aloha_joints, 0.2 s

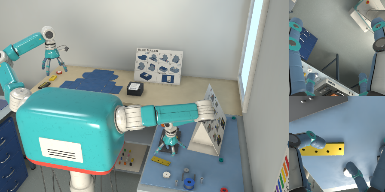R joints 57 81 -95 115 -109 52 24, 327 -402 71, -1 0 -100, -88 -47 0, 49, tips 0 -31 111, 96 0 109, 0 31 112, -92 0 112. L joints 91 73 -55 100 -69 112 -37, 416 308 486, 0 0 -100, 0 -100 0, 126, tips 0 73 123, 73 0 123, 0 -73 123, -73 0 123. Torso joints 604. Base. Camera -959 -560 1175, 85 20 -49, 23 -97 0
[1.590, 1.269, -0.957, 1.748, -1.212, 1.954, -0.640, 1.00, 0.000, 0.073, 0.123, 0.073, 0.000, 0.123, 0.000, -0.073, 0.123, -0.073, 0.000, 0.123, 0.988, 1.412, -1.658, 2.013, -1.898, 0.901, 0.427, 0.39, 0.000, -0.031, 0.111, 0.096, 0.000, 0.109, 0.000, 0.031, 0.112, -0.092, 0.000, 0.112, 0.604, 0.000, 0.000, 0.000]

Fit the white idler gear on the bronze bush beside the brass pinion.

[1.595, 1.268, -0.956, 1.742, -1.209, 1.960, -0.641, 1.00, 0.000, 0.073, 0.123, 0.073, 0.000, 0.123, 0.000, -0.073, 0.123, -0.073, 0.000, 0.123, 0.948, 1.484, -1.725, 2.163, -2.057, 0.863, 0.449, 0.39, 0.000, -0.032, 0.112, 0.096, 0.000, 0.108, 0.000, 0.031, 0.111, -0.095, 0.000, 0.110, 0.602, 0.000, 0.000, 0.000]
